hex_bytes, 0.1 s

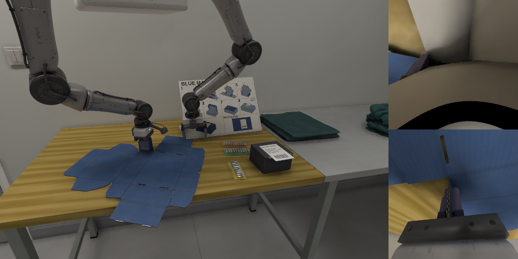R -219 454 852, 1 100 0, -18 0 -98, 2. L 0 450 973, 11 99 10, 99 -11 0, 94. Base. Camera 480, 0 40 92, 100 1 0

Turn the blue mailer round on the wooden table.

800800800800800800FFF800800800800800800000800800800
